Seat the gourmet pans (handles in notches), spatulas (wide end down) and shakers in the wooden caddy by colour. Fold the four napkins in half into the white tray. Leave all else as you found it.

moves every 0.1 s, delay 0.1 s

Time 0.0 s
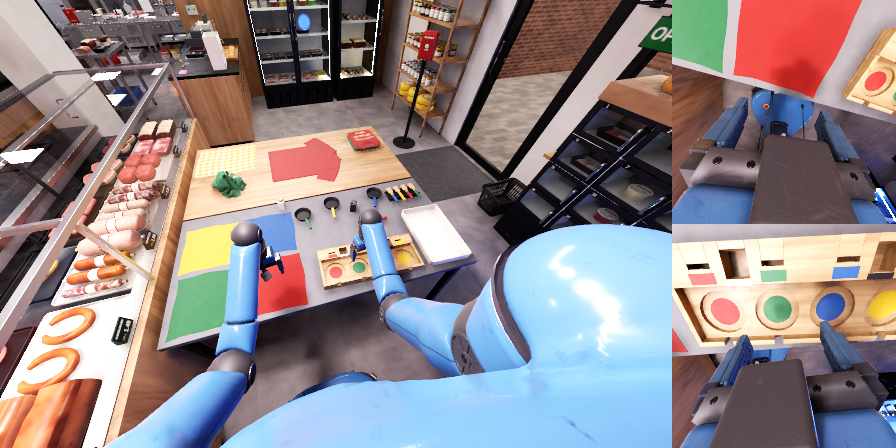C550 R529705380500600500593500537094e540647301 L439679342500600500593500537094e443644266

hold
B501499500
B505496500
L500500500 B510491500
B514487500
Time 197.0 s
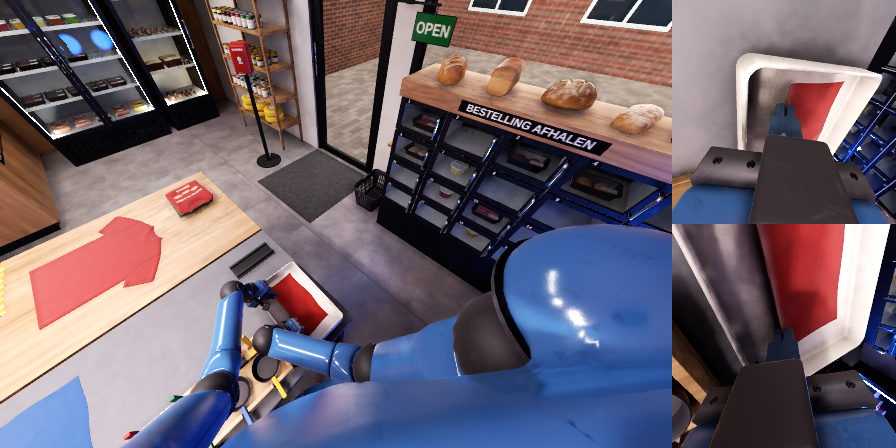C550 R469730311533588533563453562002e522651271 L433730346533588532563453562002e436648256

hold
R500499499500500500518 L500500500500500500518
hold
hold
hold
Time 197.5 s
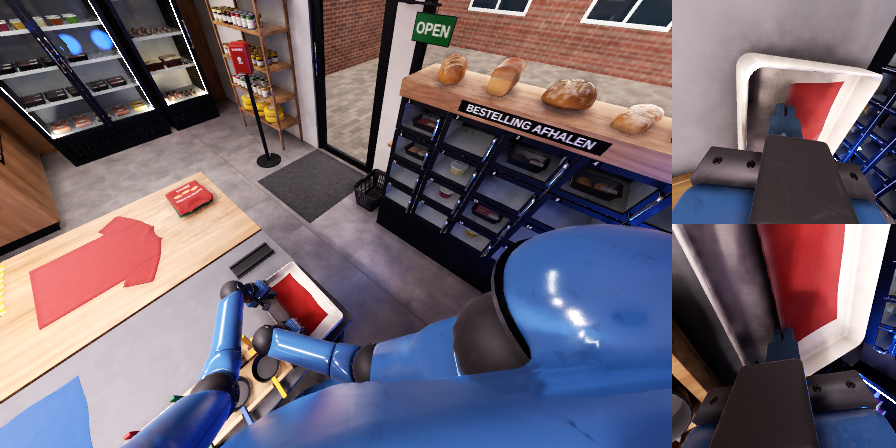C550 R468730311533588533563453562006e522651271 L433730346533589532563453562002e436648256

hold
hold
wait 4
L500499499
hold
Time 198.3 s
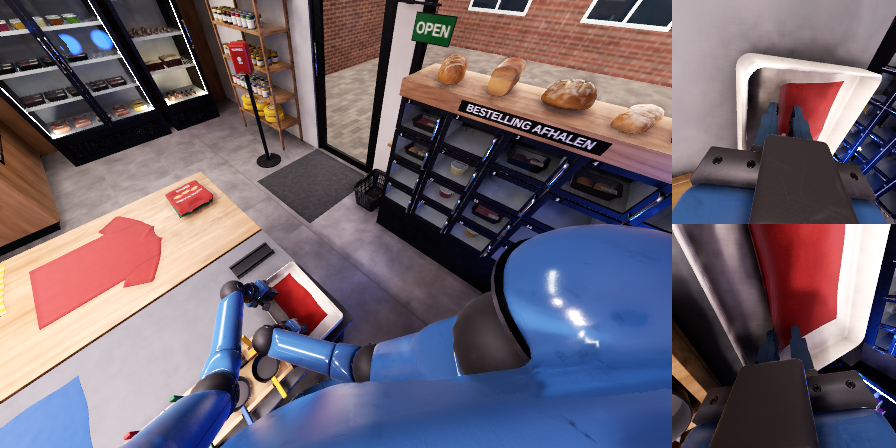C550 R468730311533588533563453562020e521651271 L433730346533588532563453562020e436648256

hold
hold
R498495498 L498494498
R496488496 L495488496
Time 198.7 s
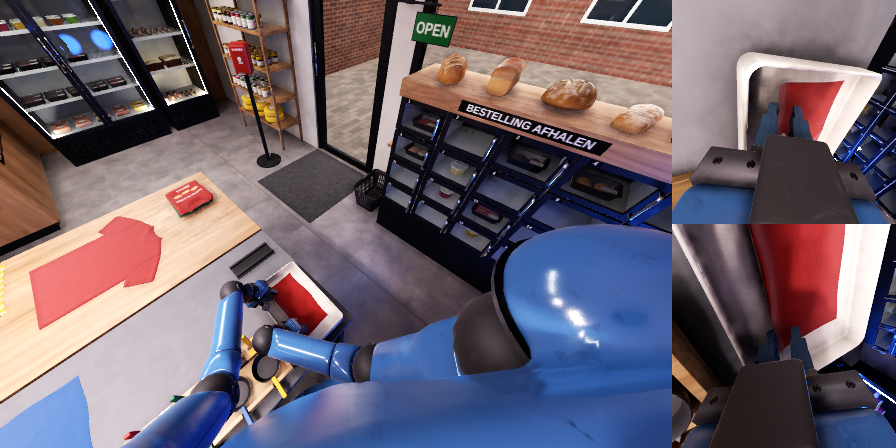C550 R468729310533588533563453562020e522651271 L433729346533588532563453562020e436649255

R494480494499500502500 L494480493499500502500
R494474493497500504504 L494474493497500503504
R497471496495499505500 L497471497495500505500
R502471501493500507508 L501471500493500508508
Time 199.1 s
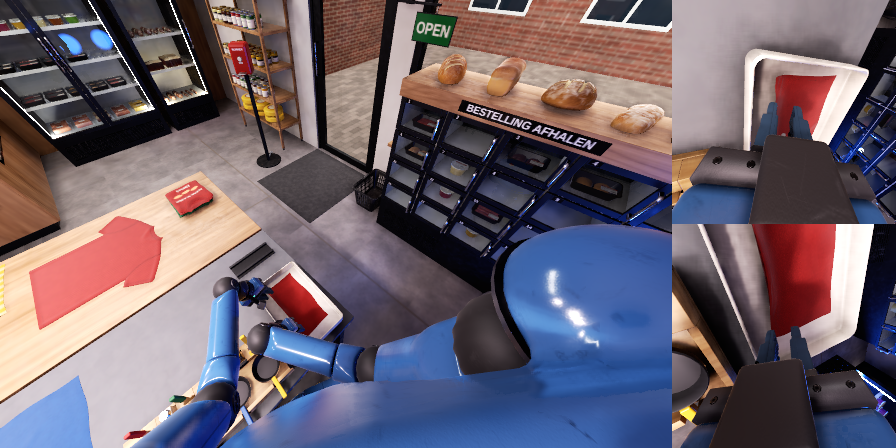C550 R466720308530591530564458564020e524652270 L431720344530590530564457564020e437650252

R504471505491500509500 L504471503491499509500
R506472507490499509506 L504472505490498509514
R506475510491496508500 L502475505491496508500
R505478513492493506508 L498478504492494507508
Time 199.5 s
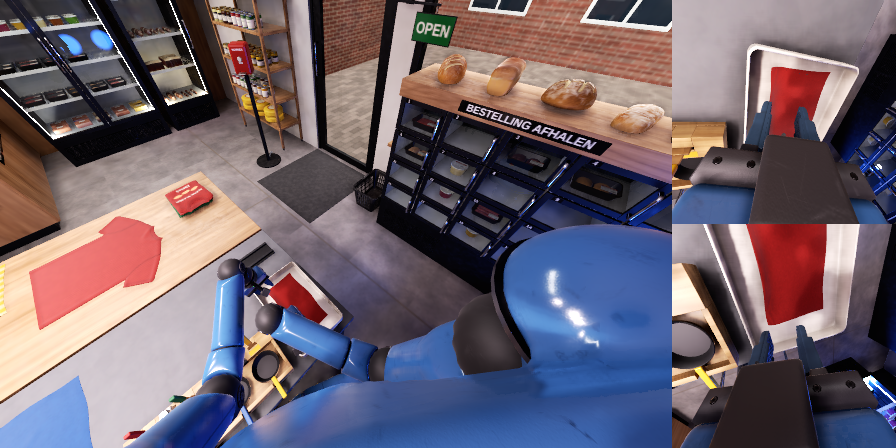C550 R468706311515598516567478571034e532654270 L432706345516597517567477571034e439648257

R505481515493490505500 L495481502492491505500
R505484517494488504507 L493483501493488504507
R505485519494487504500 L492484500494487504500
R504484520494487504507 L492485500494487505507
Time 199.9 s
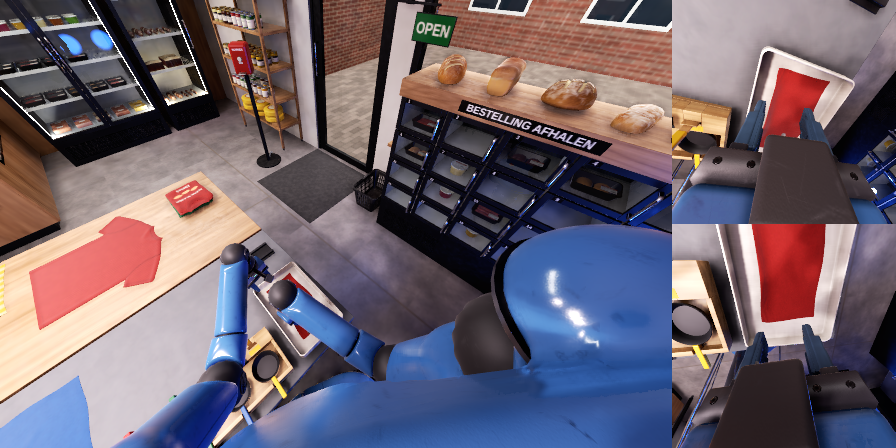C550 R470699317507599509557489581049e534654271 L430699346508599509557488581049e439647261

R504485520495487504500 L491486501494487504500
R504487520495486503500 L491487501494486503500
R501489521497486502500 L490489500496486502500
R498492523498486501500 L488492499498486501500
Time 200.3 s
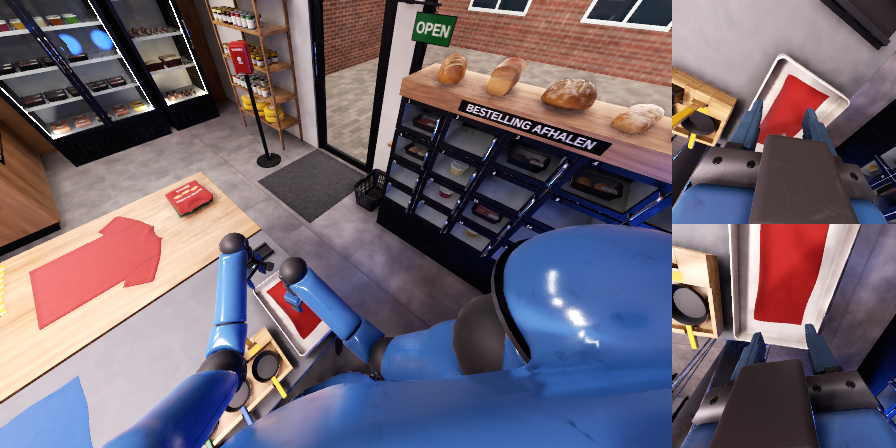C550 R471693326500600501539499592056e531653275 L425693346501600501539498592056e438644266

R496493524499485500500 L487493499499485501500
R495494524500485500500 L487494500500485500500
R494495525501485500500 L488495500500485500500
R493495525501485500500 L489495499500485500500
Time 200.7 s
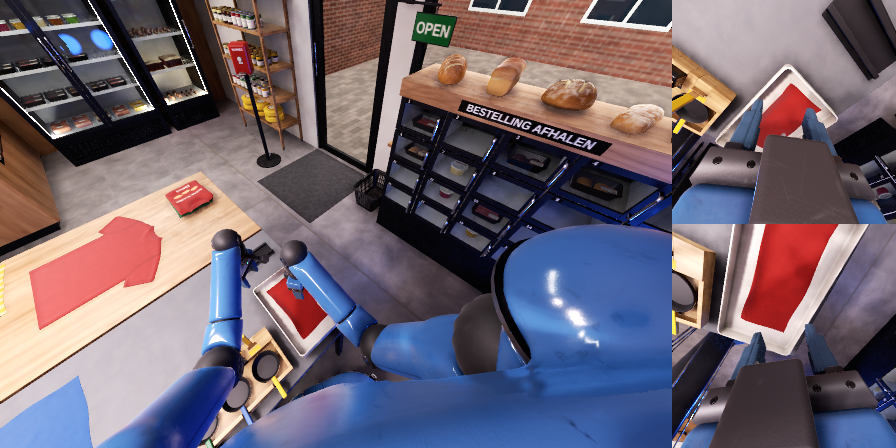C550 R470690337500600500517500598056e527651282 L420690346500600500517500598056e437643268

R492494525500485500500 L490495499500485500500
R492494525500485500500 L491495499500485500500
R491495525501485500500 L492495499500485500500
R491495525501485500500 L492495498500485500500
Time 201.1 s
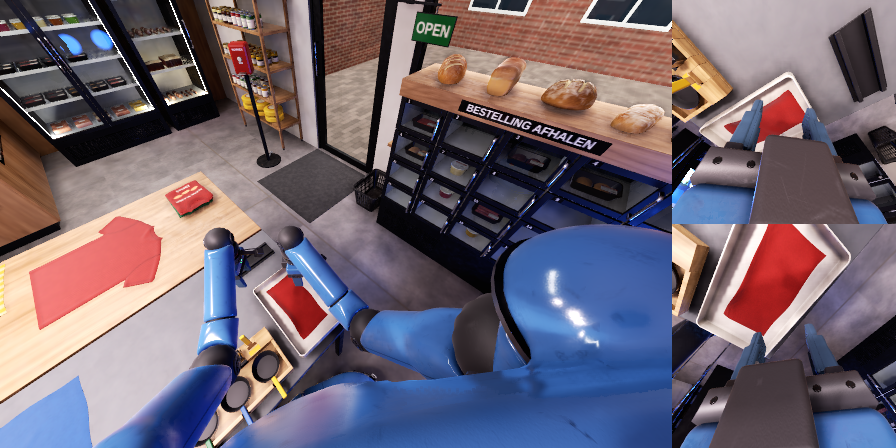C550 R466688348500600500494500600056e521647290 L416688345500600500494500600056e435643268

R491495523500486500500 L493495498500486500500
R491495519500488500500 L494496499500488500500
R494496514501492500500 L496497500500492500500
R496498509501495500500 L498498500500495500500
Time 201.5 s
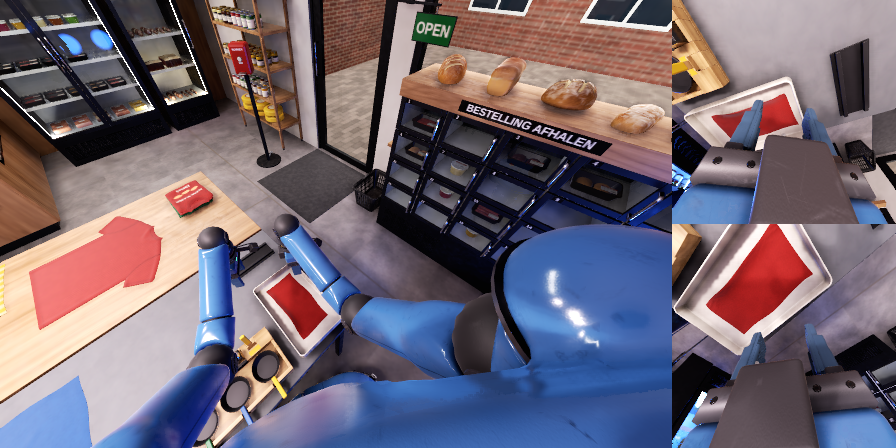C550 R462686357500600500474500597056e515642298 L413687345500600500475500597056e434642269

R498499504 L500498499500497500500
L500499499
R501499499500500500500
hold
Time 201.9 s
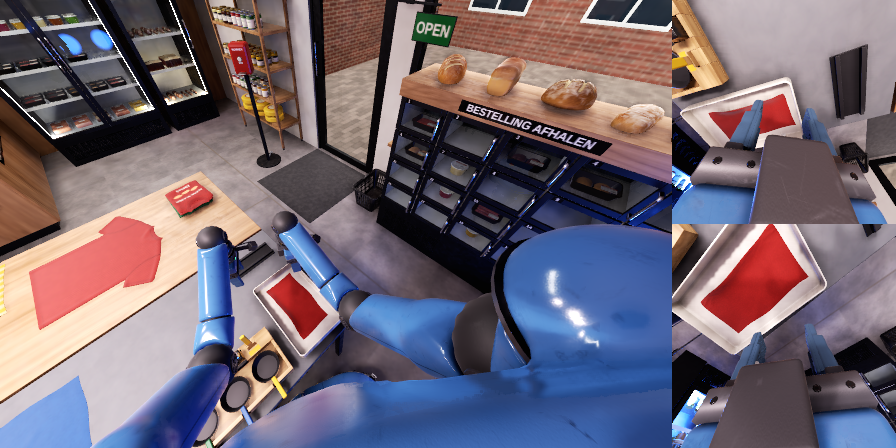C550 R461686359500600500471499596056e514641300 L412686345500600500471500596056e433642269

R500500500
B500502501
B499506504
B498512507
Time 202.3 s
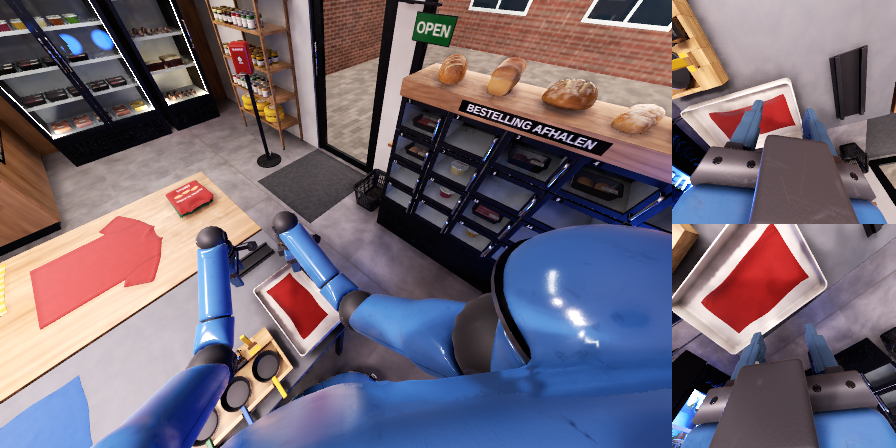C550 R461686359500600500471500596056e514641300 L412686344500600500471500596056e433642269

B496517509
B495521511
B495525514
B494529517
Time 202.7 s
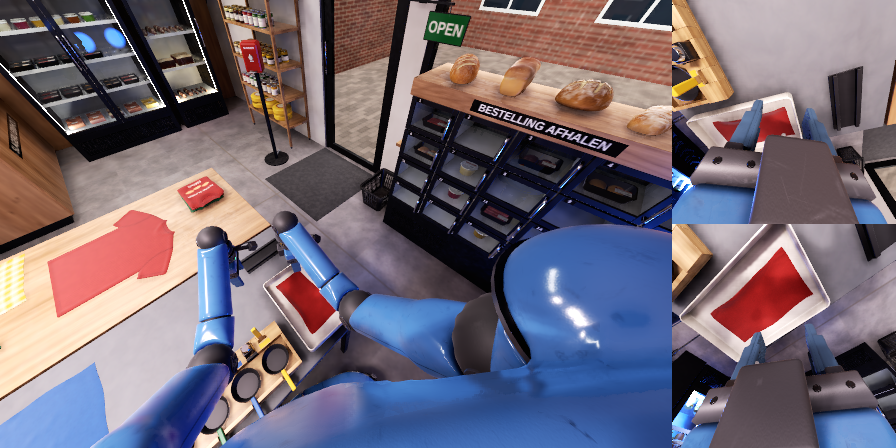C550 R461686359500600500471500596056e515641301 L412686345500600500471500596056e434642270

B493532519
B492536520
B492540522
B491543525
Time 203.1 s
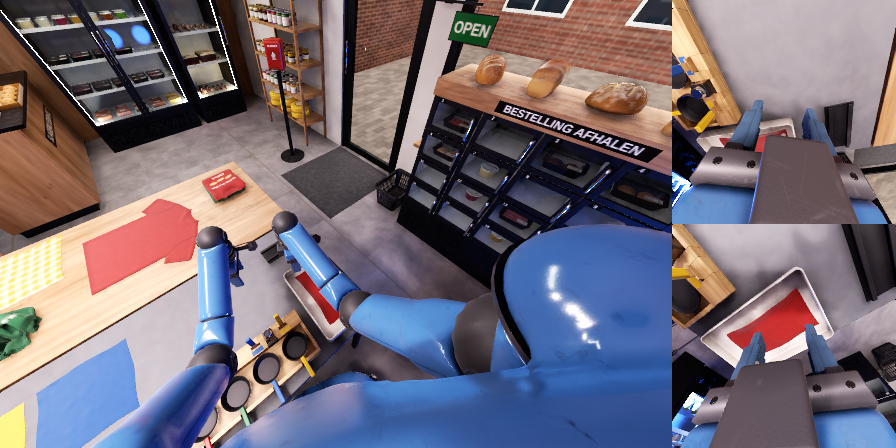C550 R461686359500600500471500596056e516641301 L412686344500600500471500596056e435642270

B490545527
B489548528
B489551529
B488553530
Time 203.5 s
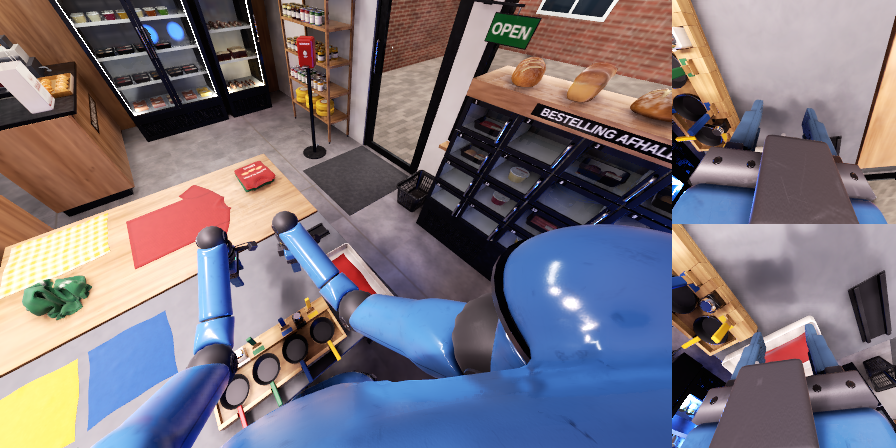C550 R461686359500600500471500596056e517641301 L412686344500600500471500596056e436642271

B488554531
B487555532
B487556532
B487557532
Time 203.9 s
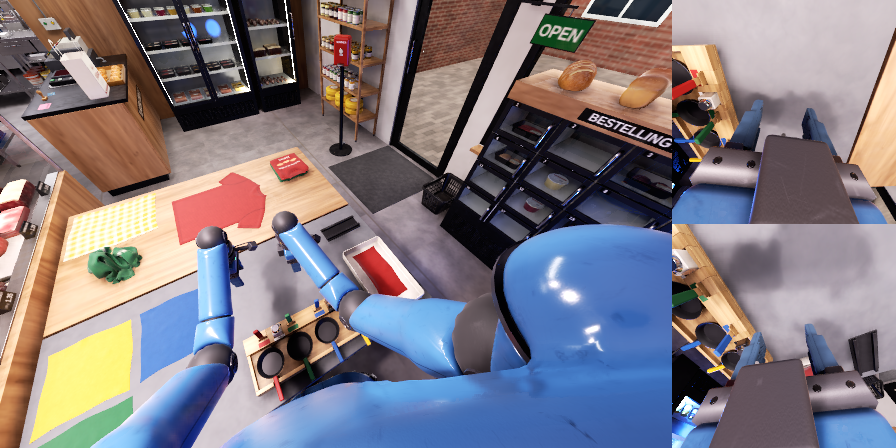C550 R461686359500600500471500596056e517641301 L412686344500600500471500596056e437642271

B488557532
B488556533
B488556533
B488555532
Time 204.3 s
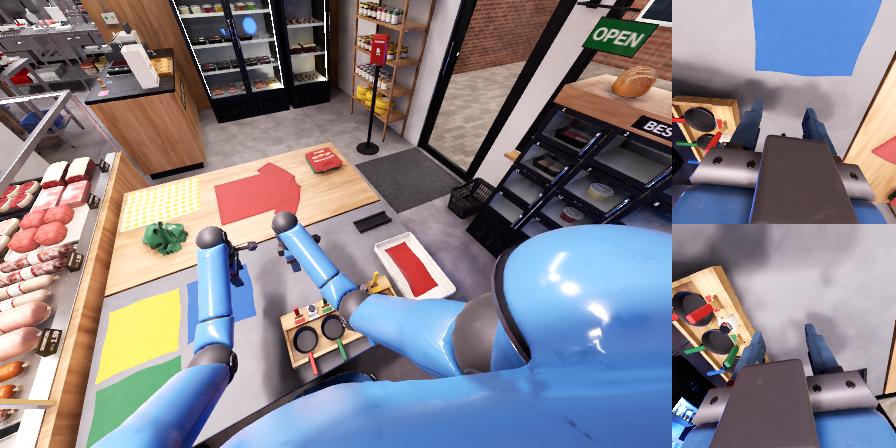C550 R461686359500600500471500596056e518641302 L412686345500600500471500596056e437642271

B488553530
B488551529
B489550528
B490547527
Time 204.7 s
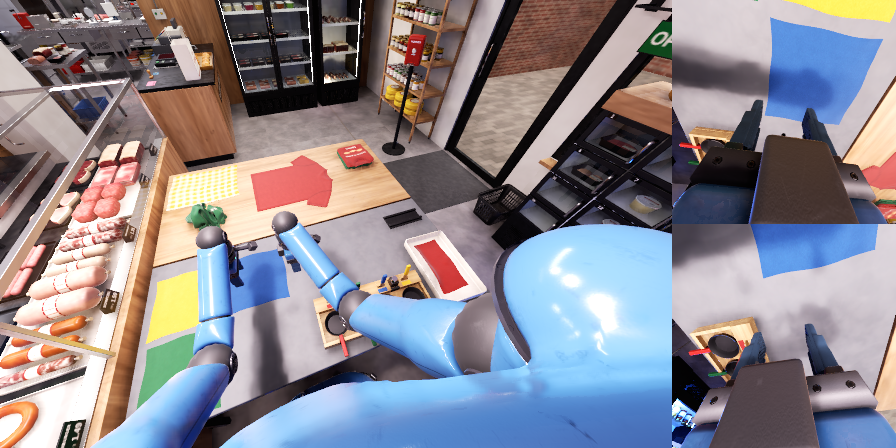C550 R461686359500600500471500596056e514641300 L413686345501600500471500596056e433642269

B490544526
B491541524
B492538522
B493534519
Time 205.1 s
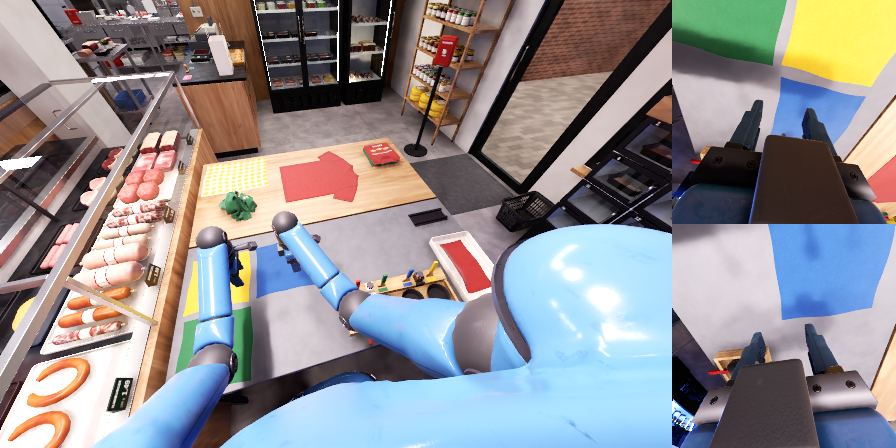C550 R461686359500600500471500596056e517641301 L413686345501600500471500596056e436642271

B494530517
B495527515
B495523513
B496518510
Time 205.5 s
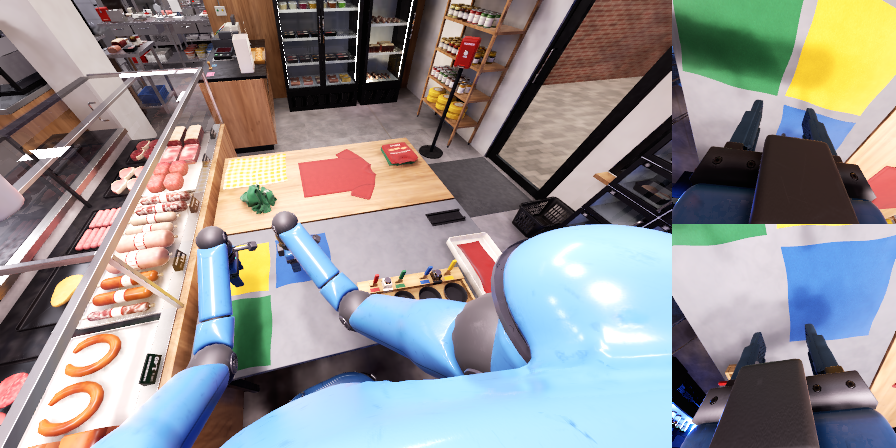C550 R461686359500600500471500596056e516641301 L413686345501600500471500596056e435642270

B497513508
B498508505
B499504502
hold
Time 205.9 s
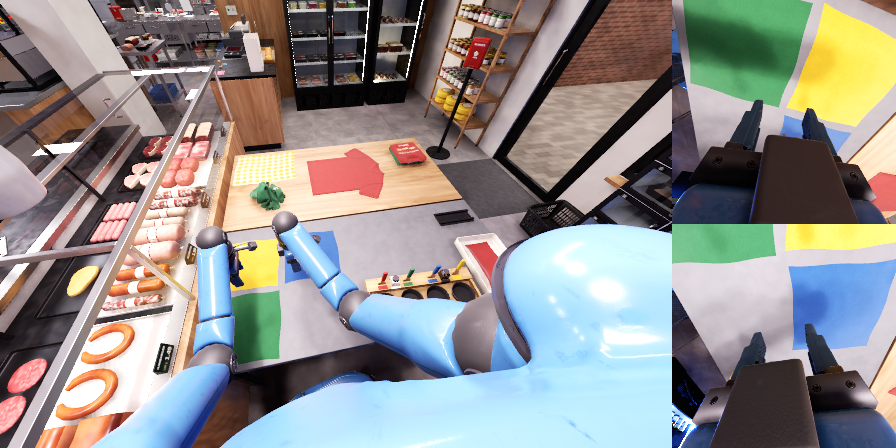C550 R462686359500600501471500596056e515641301 L413686345501600501471500596056e434642269

hold
hold
hold
hold
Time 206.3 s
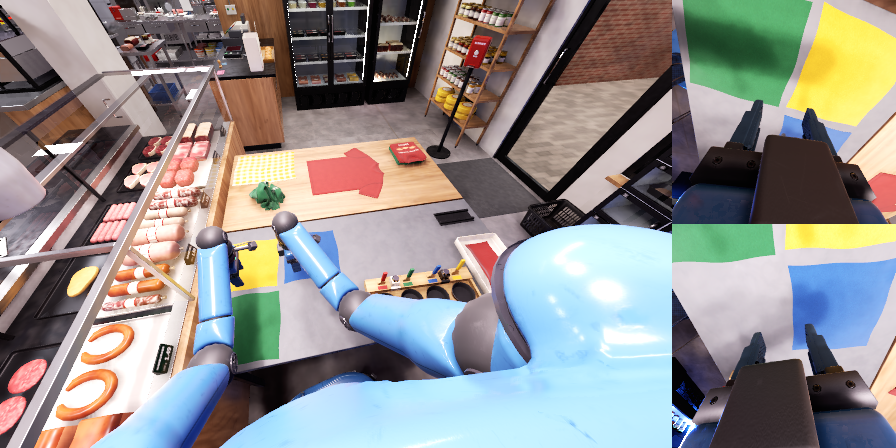C550 R461686359500600500471500596056e513641300 L412686344500600500471500596056e433642268

R496503494 L496503495
R493507488500501500500 L493507490500501500500
R490512480500502500500 L488513483500502500500
R486516474500503500500 L485517478500503500500
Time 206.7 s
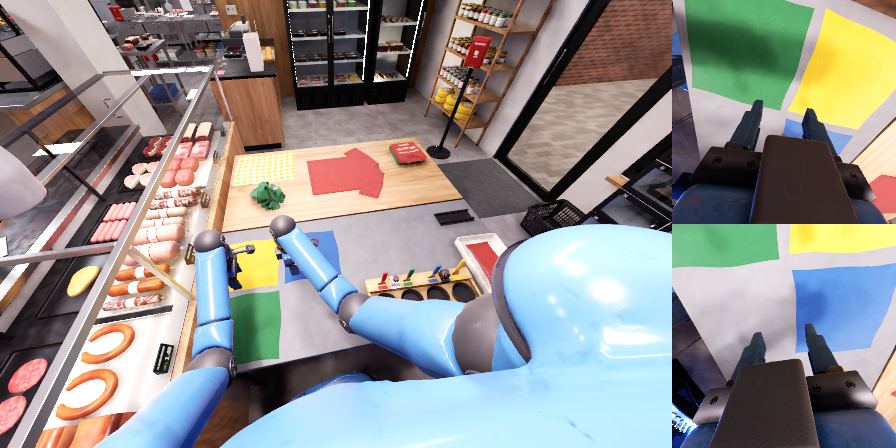C550 R459688356500600500472500596056e514641299 L410688342500600500472500596056e433643267

R484518472500503500500 L483518475500503500500
R483518472500502500500 L482518475500503500500
R484518471500502500500 L482519476500503500500
R484518472500503500500 L483519476500503501500
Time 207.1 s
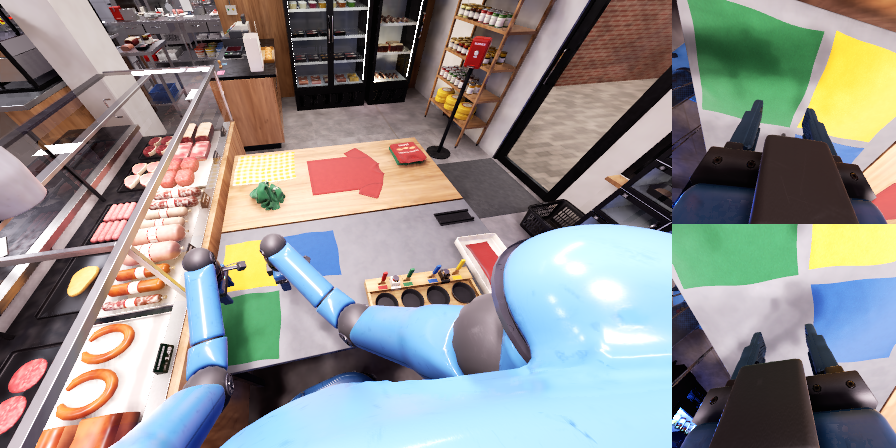C550 R452696344500600500476500597056e513644293 L403697331501600500477500597056e432647259

R484518472500503501500 L483518476500502501500
R484518472499503501500 L483518476500502500500
R484518473499502500500 L483519477500503500500
R484519474500502500500 L484520478
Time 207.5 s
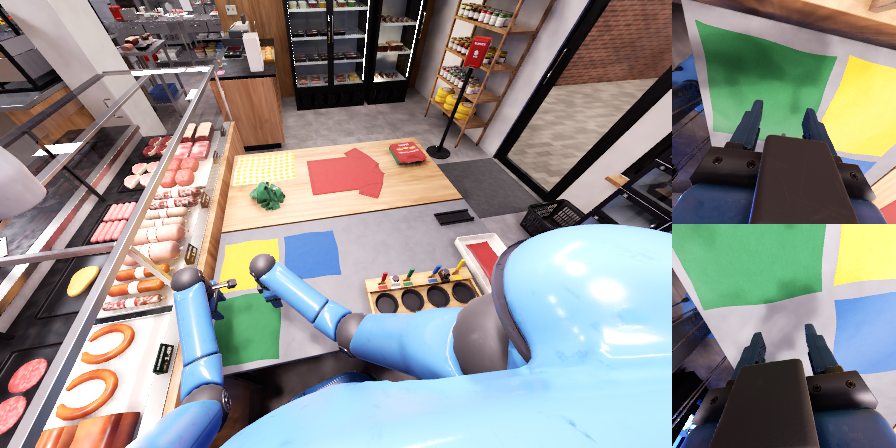C550 R445704331500600500481500598056e512645287 L395705321501600501480500598056e432650251

R487523478500502500500 L487523482500502500500
R490527482 L490527486
R493530488500501501500 L494531490
R496533492 L496532493
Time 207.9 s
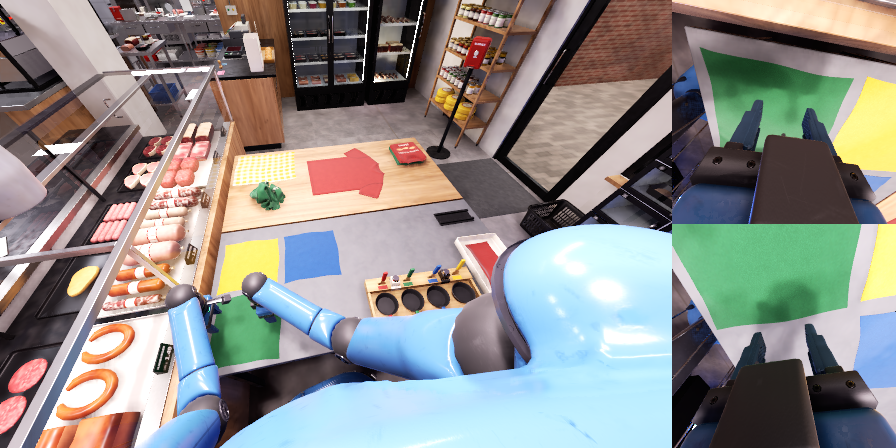C550 R440715322501600500483500598056e509645285 L390716313501600501483500599056e432651246

R498532494 L497530495500500501500
R498527496 L498526497
R498519498 L499518498
R499512499 L500511499
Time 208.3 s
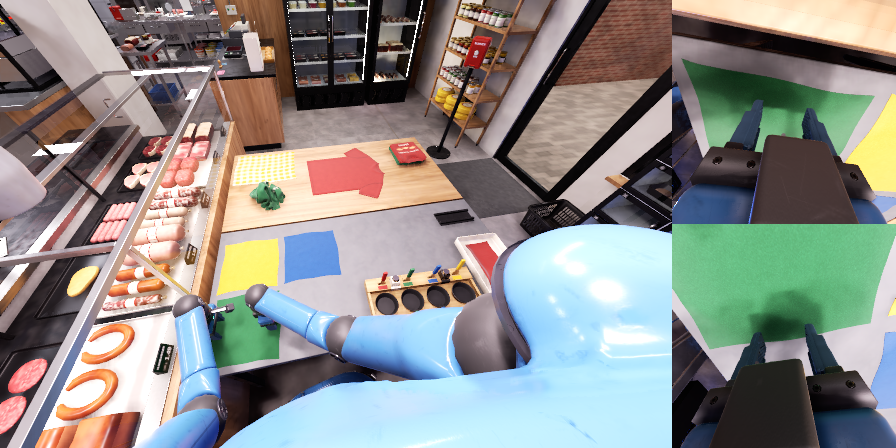C550 R439729320500600500483500599056e506643285 L389729311500600500483500599056e431651246

R500505500 L500505499
hold
hold
L501500500
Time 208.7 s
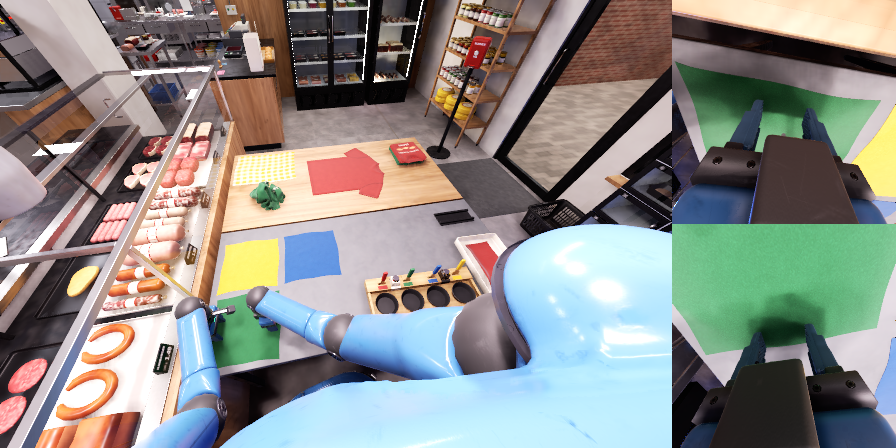C550 R439731320500600500483500599056e505642286 L389731311500600500483500599056e431651246

R500500500
R500503500 L501502501
R500505500 L501504501
R501505500 L501505501499500500500
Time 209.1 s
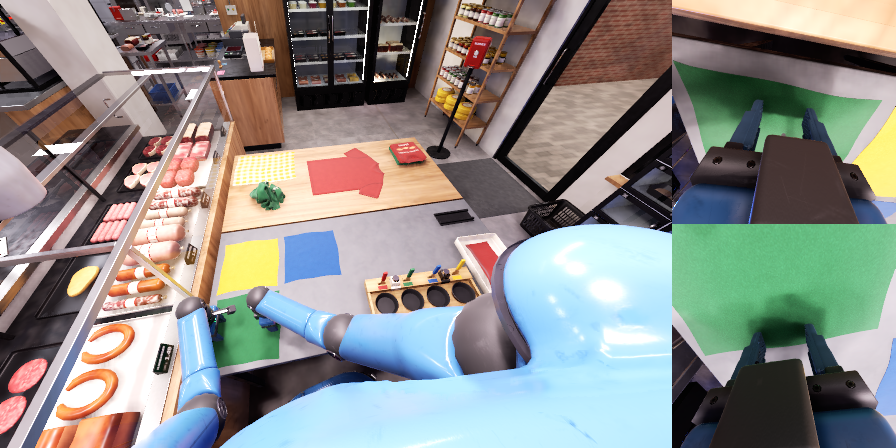C550 R439732320500600500483500599056e505642286 L389732311500600500483500599056e431651247

R501503500
L500501500
R500500500
L500500500
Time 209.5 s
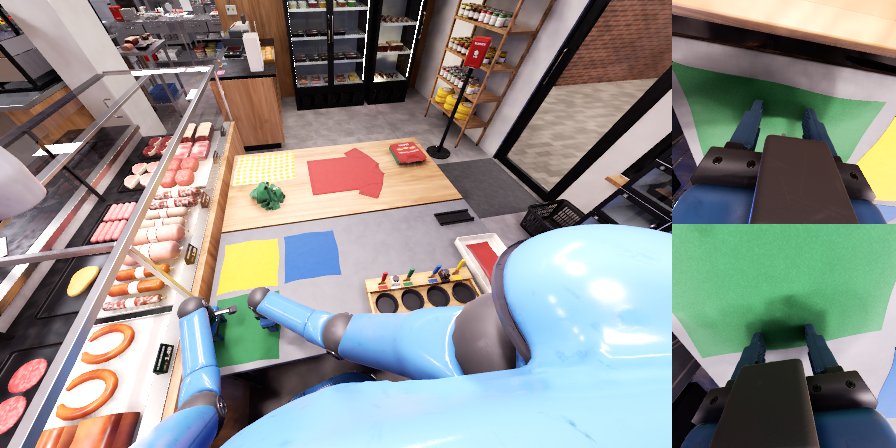C550 R439733320500600500483500599056e504642286 L389733311500600499483501599056e431650247

hold
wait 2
R500501500 L500500500
R500502500 L500502500
R500503500 L500503500
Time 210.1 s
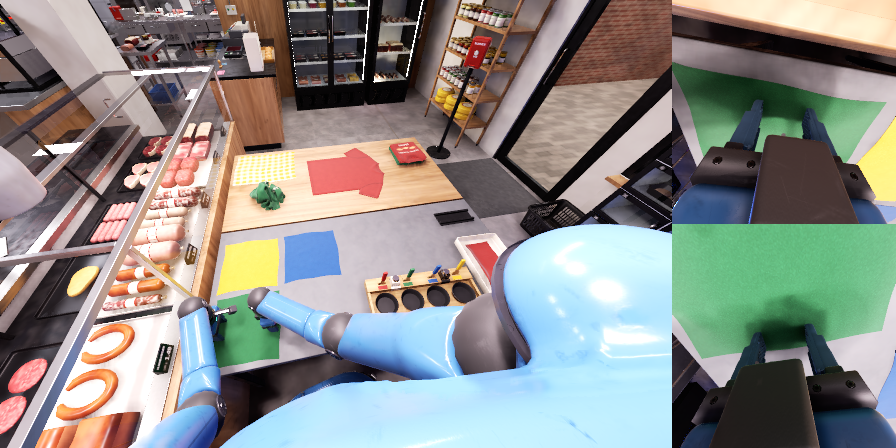C550 R439733320500600500483500599056e504641286 L389733311500600500483500599056e430650248

R500504500 L500503500
L500504500
hold
hold
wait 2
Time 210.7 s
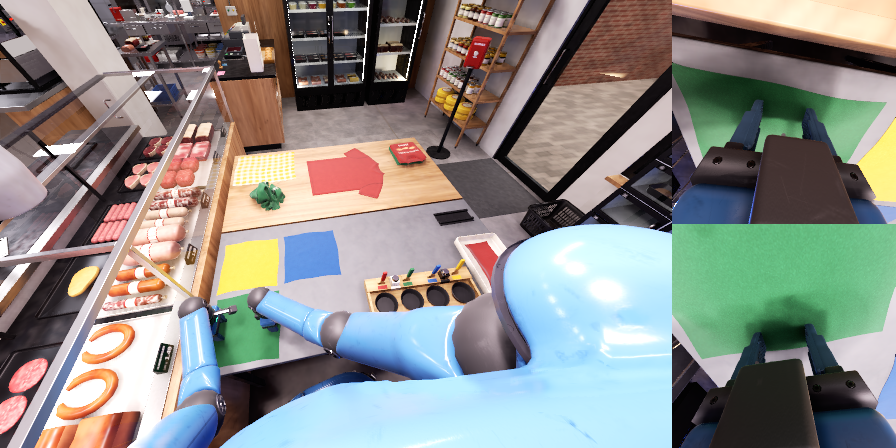C550 R438733320500600500483500599056e502641287 L388733312500600500483500599056e430650249

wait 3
R500503500500500500495 L500504500500500500496
hold
hold
R500504500
hold
L500503500500500499497
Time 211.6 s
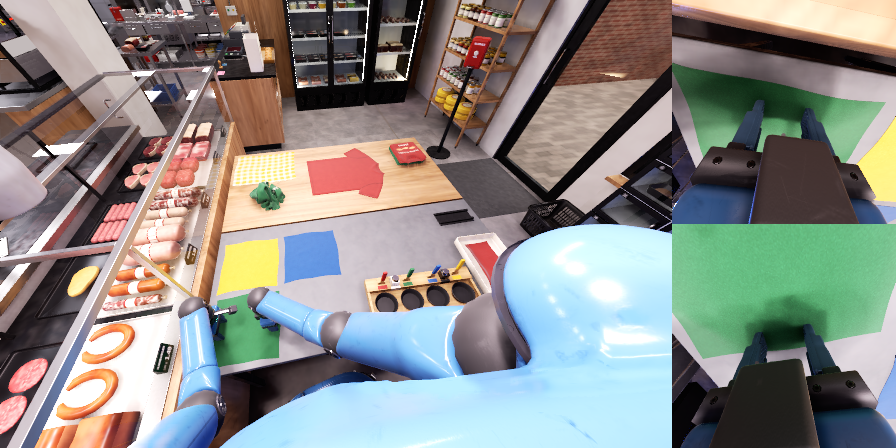C550 R438733320500600500483500599052e502641287 L389733312500600500483500599053e430650249

R500503500500500500493 L500504500500500499493
hold
L500504499500500500497
R500504500
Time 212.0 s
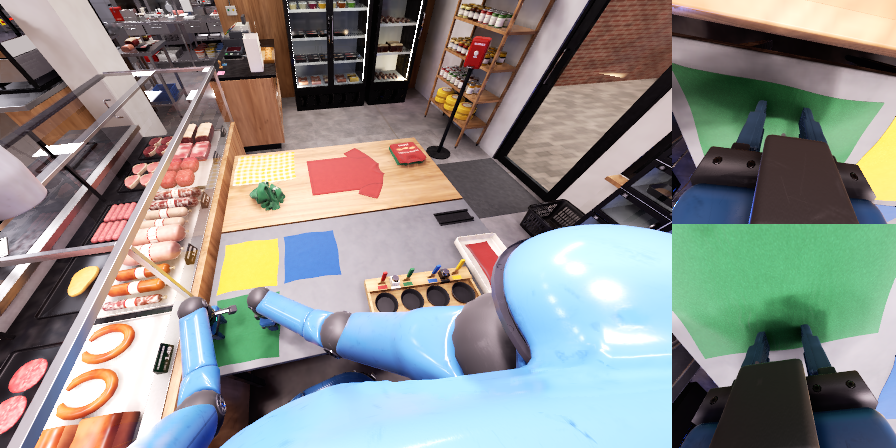C550 R438733320500600500483500599046e502641287 L389733312500600500483500599046e430650249

R500504500500500500494 L500504500500500500495
hold
R501504501500500500497 L500504500
hold
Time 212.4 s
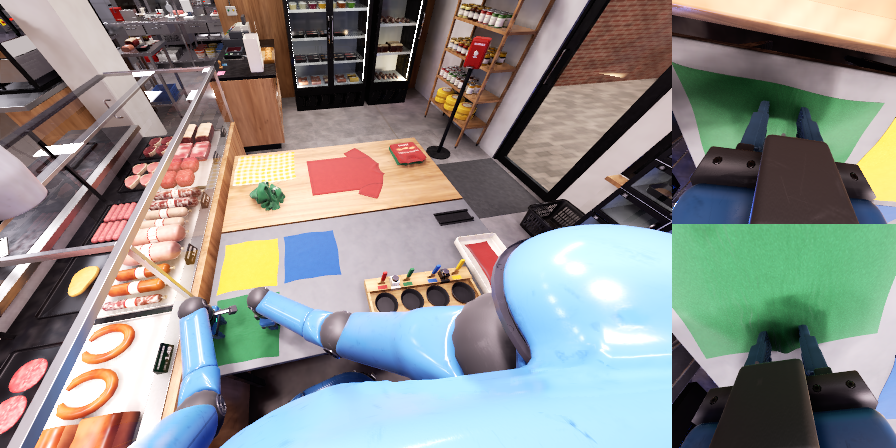C550 R438733320500600500483500599038e502641287 L388733312500600500483500599040e430650249

R501503501500500500494 L500505500500500500492
hold
R500504500500500499497 L500504500
hold
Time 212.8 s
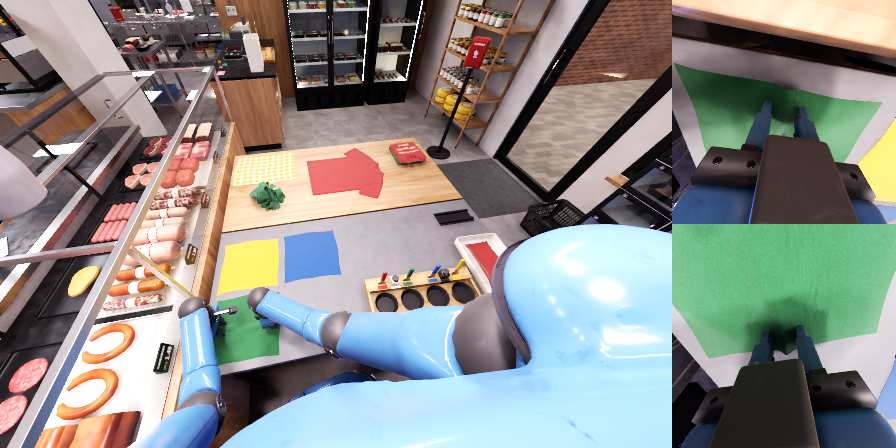C550 R438733320500600500483500599033e503641287 L389733312500600500483500599033e430650249

R499501501500500500500 L499501501
hold
hold
hold
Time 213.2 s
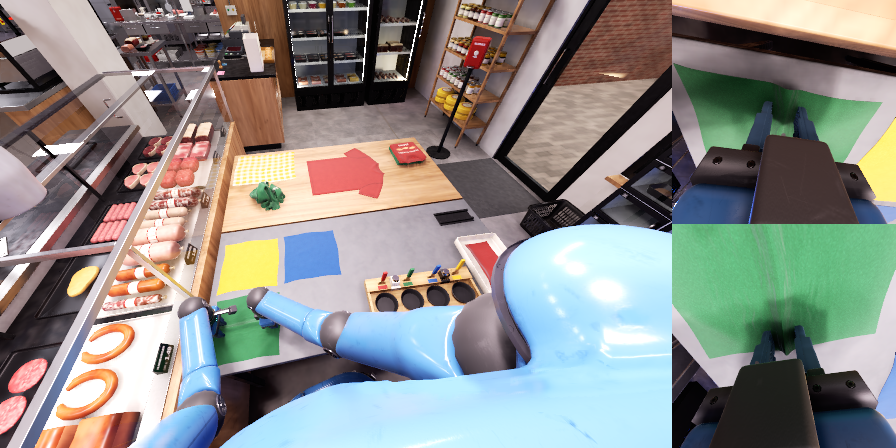C550 R438733320500600500483500599030e502641287 L389733312500600500483500599032e430650248

R500501500500500500503
hold
L500502500
R500502500
R500503500500500500497 L500503500
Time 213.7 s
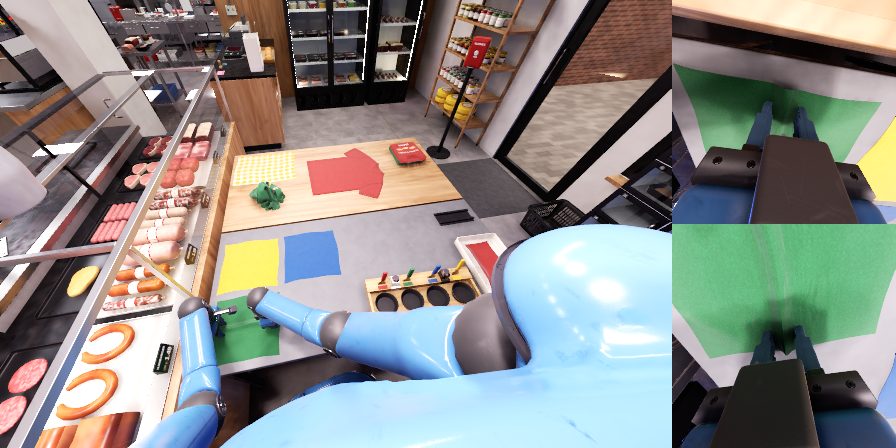C550 R438733320500600500483500599033e502641287 L389733312500600500483500599032e430650248

hold
hold
R500503500500500500496
hold
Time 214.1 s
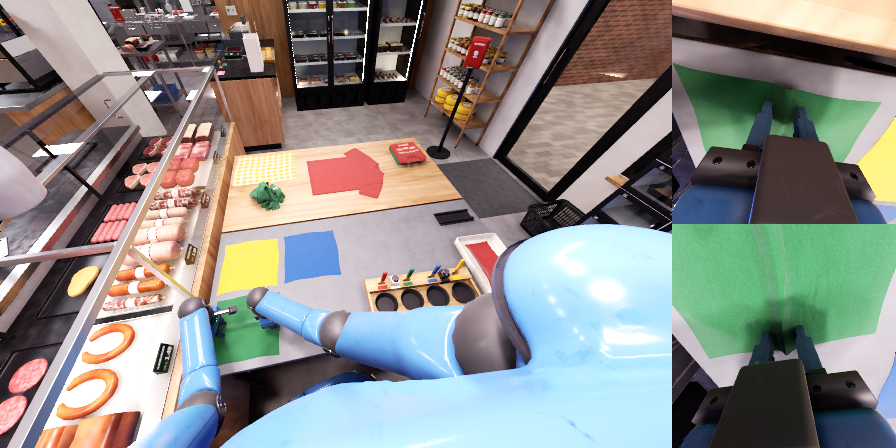C550 R438733320500600500483500599031e502640287 L388733312500600500483500599032e430650248

hold
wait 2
R500503500500500500496 L500504500500500500493
hold
L500503500
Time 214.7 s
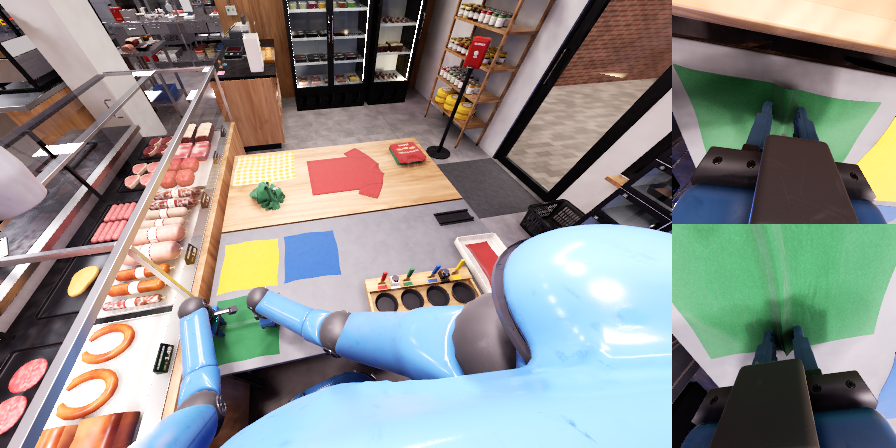C550 R438733320500600500483500599026e502640287 L388733312499600500483500599032e430650248

R500504501 L500503500500500500504
L500503500500500500509
R500503500 L500504500500500500497
R500503500500500500493 L500504501500500500494
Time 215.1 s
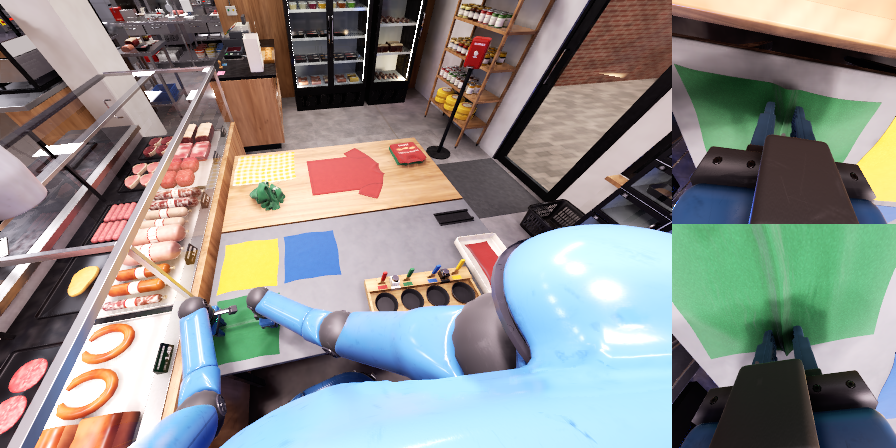C550 R438733320500600500483500599026e502640287 L388733312499600500483500599026e430650249

hold
L499503501
R500503501500500500504
R500504501500500500497
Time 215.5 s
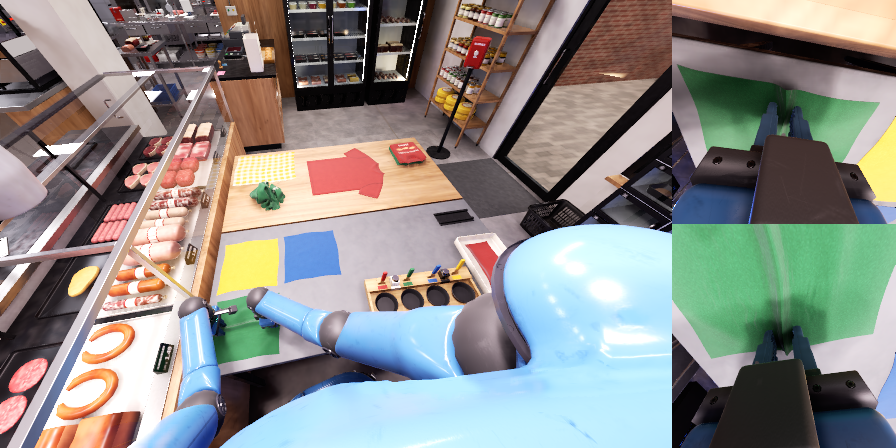C550 R438733320500600500483500599020e502640287 L388733312499600500483500599020e430650249

hold
R500503501500500500493 L500503500500500500493
hold
L500504500
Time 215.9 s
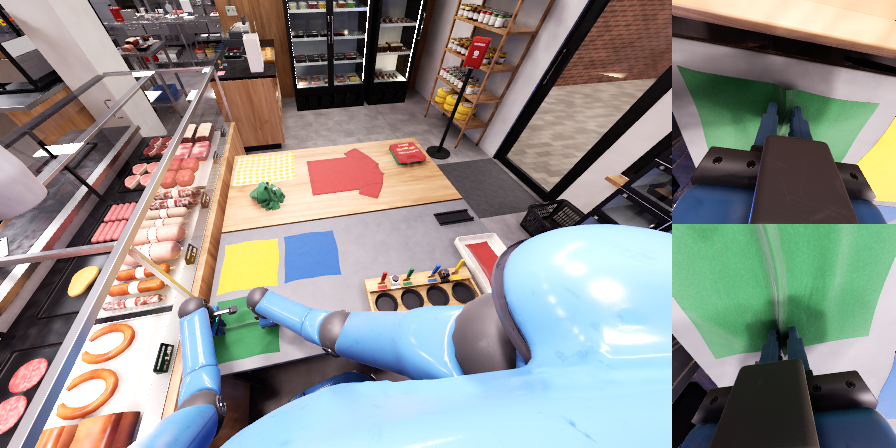C550 R438733320500600500483500599014e502640288 L388733312499600500483500599020e430650249

R501504500
R501504500500500500493 L500504500500500500493
R501504500500500500493 L500503501500500500493
R501504501500500500495
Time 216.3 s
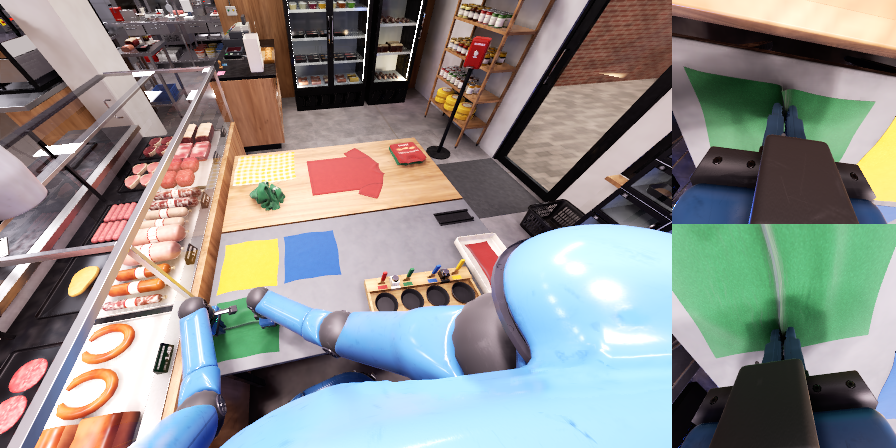C550 R438733320500600500483500599004e502640288 L388733312499600500483500599004e430650249

L499504501500500500495
hold
L500503500
hold
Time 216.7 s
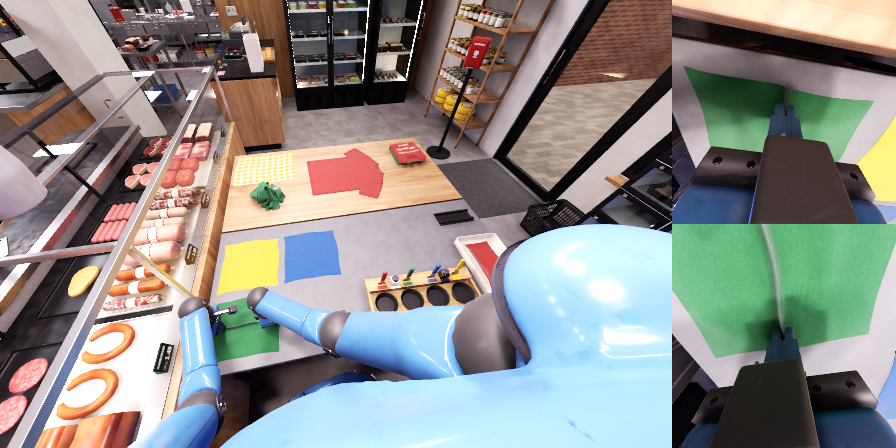C550 R438733320500600500483500599002e502640288 L388733312499600500483500599002e430650249

hold
R501503500 L500504500
hold
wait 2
R500498501 L500498500
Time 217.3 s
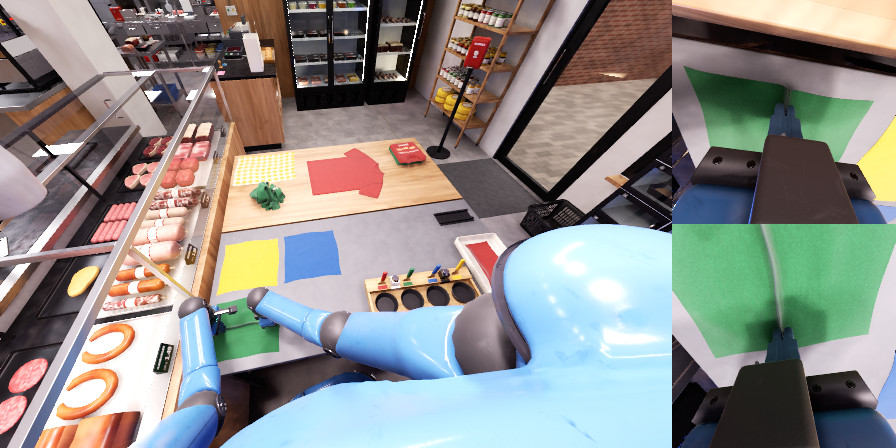C550 R438733320500600500483500599002e502641287 L389733312499600500483500599002e430650248

R501490501 L500491500
R500479500 L499480501
R501472499 L500472500499500499500
R501469499 L501470498
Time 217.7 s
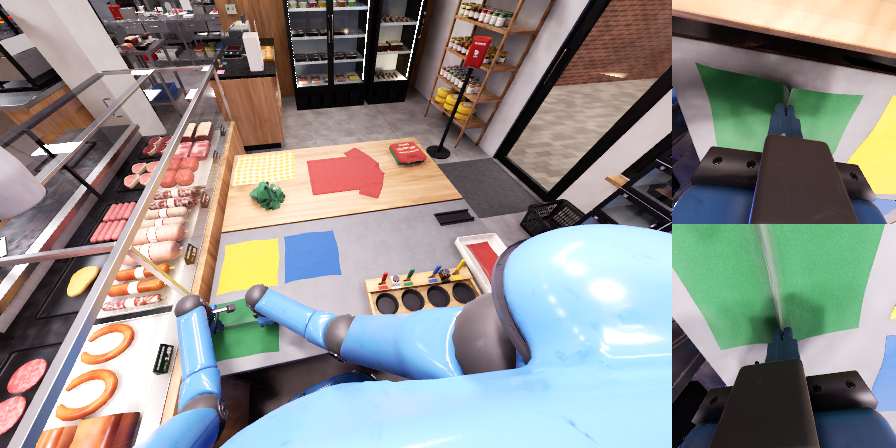C550 R439725320500600500483500599002e507643284 L389726312500600500483500599002e432651246

R501469499 L501470499
R500469500 L500470500500501500500
R499469501499501499500 L499470501
R500469501 L499471500
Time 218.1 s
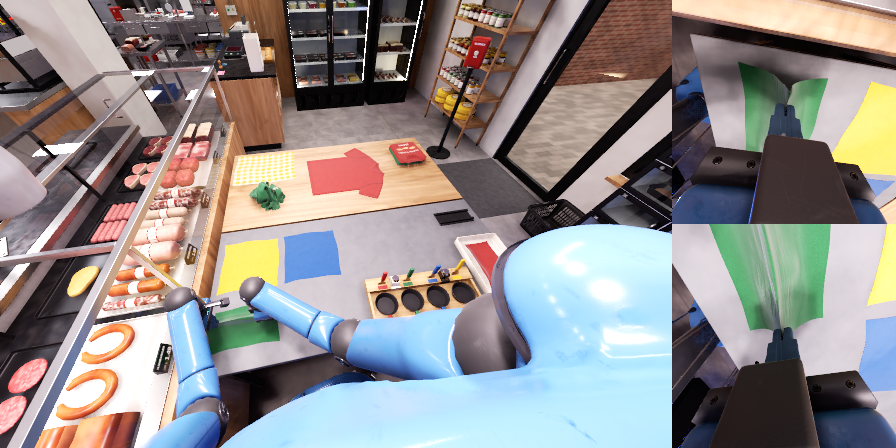C550 R438713320500600500483500599002e509645284 L389714312500600500484500599002e432651245

R500469501 L500471500
R502472501 L501472501
R504474504500499500500 L503473503
R508480510 L506477507500499500500
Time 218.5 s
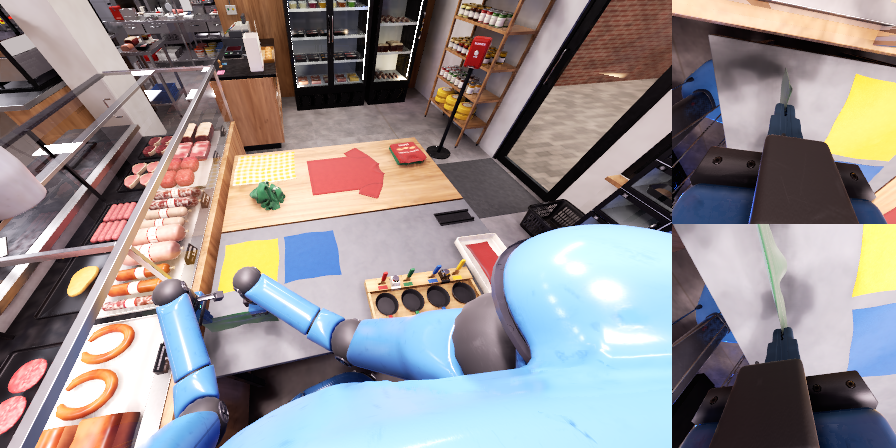C550 R439700321500600499484501599002e509645283 L389701312500600500484500599002e432651245

R511486516500499500500 L509483512
R515491521500499500500 L513489517500499500500
R518493525500498499500 L516493521500498500500
R519495525500498499500 L518494522
